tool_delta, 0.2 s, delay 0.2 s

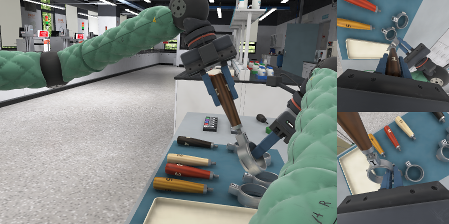R 205 222 602, -51 80 31, 50 -1 86, 7. L 126 106 616, 40 88 -26, 91 -42 -3, 29. Camera 1218, 1 22 97, 100 -3 0

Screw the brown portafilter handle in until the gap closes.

R501500500500500500494 L500500500500500607490
